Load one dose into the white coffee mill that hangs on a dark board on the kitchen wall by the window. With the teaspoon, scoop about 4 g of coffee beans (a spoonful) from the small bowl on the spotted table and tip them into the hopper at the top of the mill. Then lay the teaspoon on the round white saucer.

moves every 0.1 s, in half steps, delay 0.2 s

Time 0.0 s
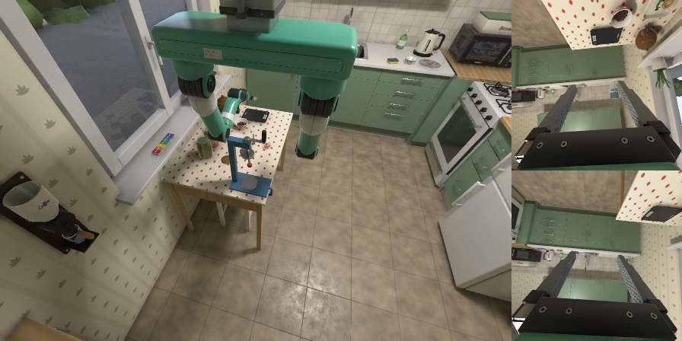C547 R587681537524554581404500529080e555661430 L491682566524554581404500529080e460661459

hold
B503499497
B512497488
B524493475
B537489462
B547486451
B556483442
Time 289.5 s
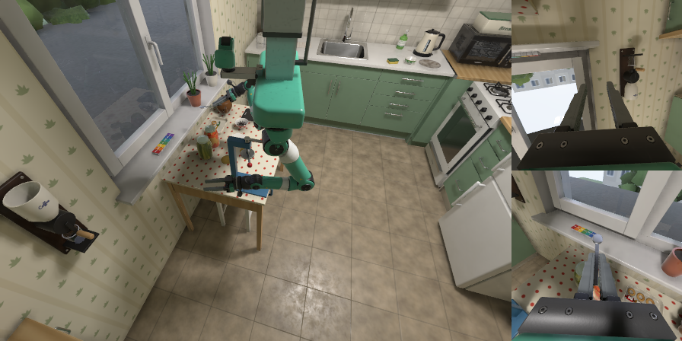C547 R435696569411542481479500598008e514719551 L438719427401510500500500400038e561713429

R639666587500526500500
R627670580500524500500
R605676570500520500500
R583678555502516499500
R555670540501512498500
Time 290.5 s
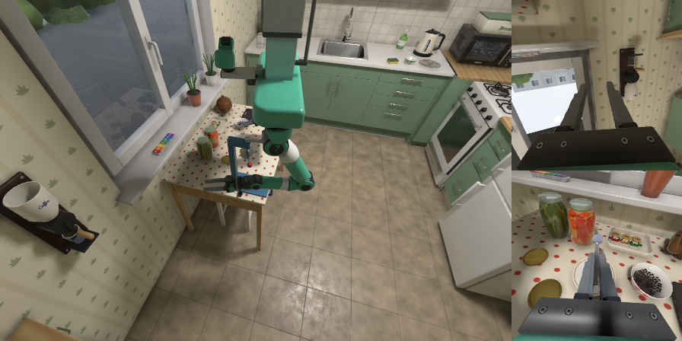C547 R474759595409541503503500600008e529724535 L438719427401510500500500400038e561713429

R500512500
R500504500
hold
hold
R499510498
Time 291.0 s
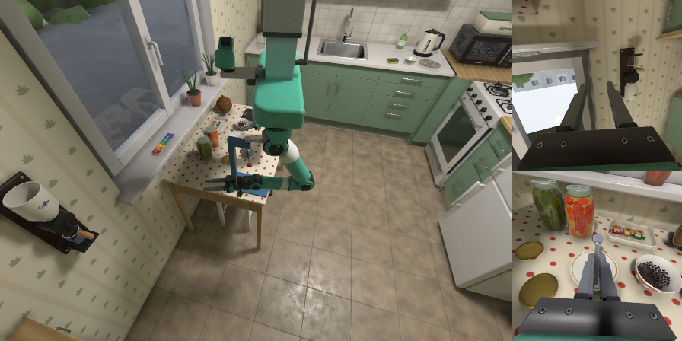C547 R474765595409541504504500600008e529723536 L438719427401510500500500400038e561713429

R499522498
R498544499
R498564499
R498576499
R497578497
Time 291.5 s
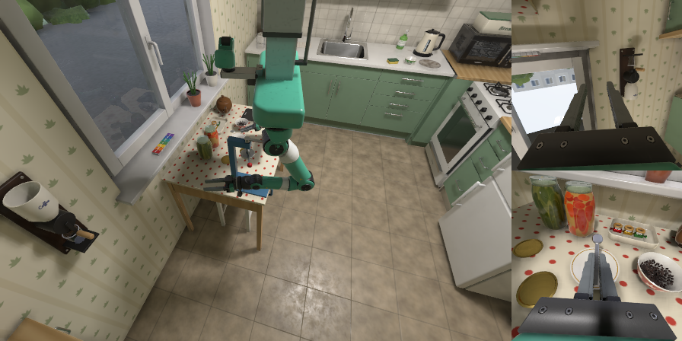C547 R474769595409541503504500600008e529723537 L438719427401510500500500400038e561713429

R499568498
R499554498
R500536500
R500522500
R500512500
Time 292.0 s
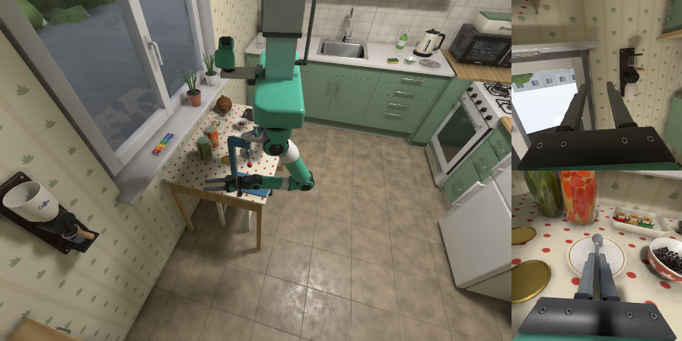C547 R474782595409541503504500600008e529722543 L438719427401510500500500400038e561713429

R500506500500500500522
hold
hold
hold
hold
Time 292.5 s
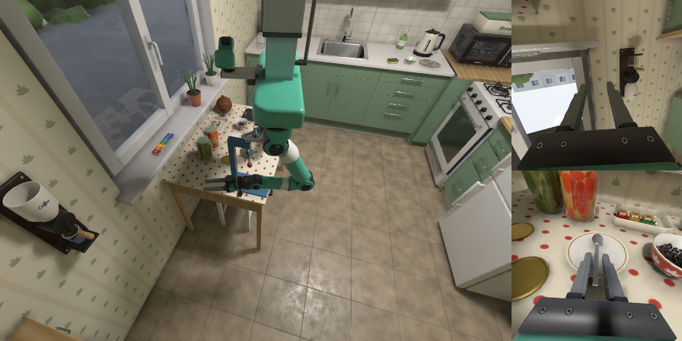C547 R474784595409541504504500600020e530722545 L438719427401510500500500400038e561713429

hold
R502488499
R504476499
R512452499
R520434498500498500540
R531420499500498500540
R537416498500500500540
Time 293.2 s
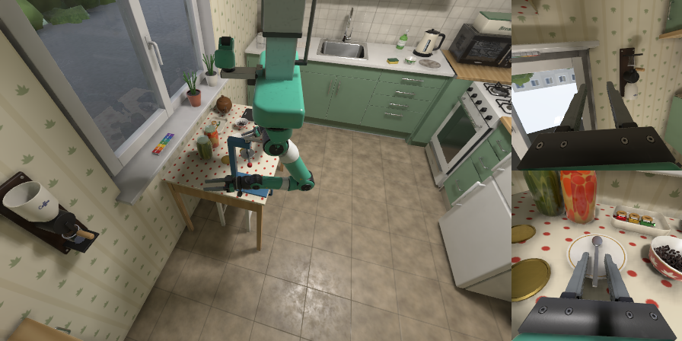C547 R474782595409541504504500600030e530722543 L438719427401510500500500400038e561713429

R535428498500500500540
R529444498500500500533
R518466499
hold
hold
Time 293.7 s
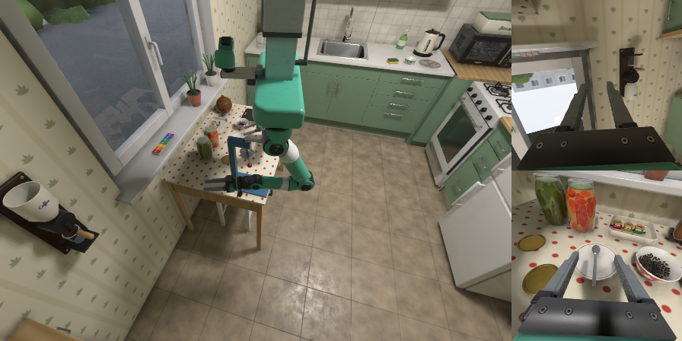C547 R480768594409542503504500600076e530723536 L438719427401510500500500400038e561713429

hold
R500498500
hold
hold
hold
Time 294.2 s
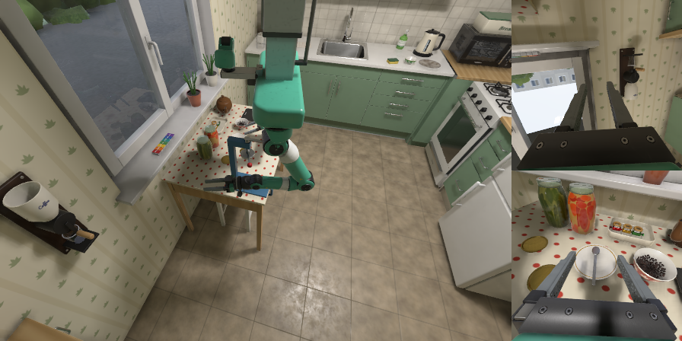C547 R481765594409542503503500600080e530723536 L438719427401510500500500400038e561713429

hold
hold
hold
hold
hold
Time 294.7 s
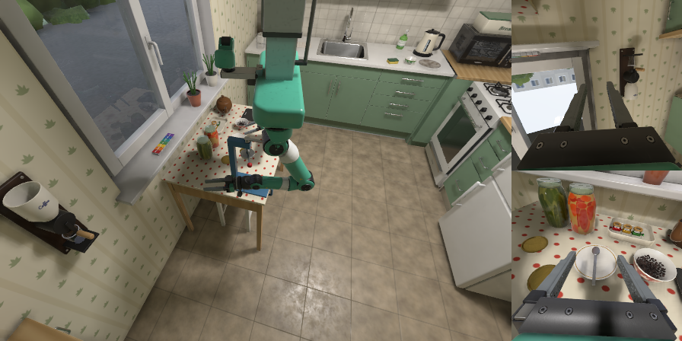C547 R481765594409542503503500600080e530723536 L438719427401510500500500400038e561713429

done
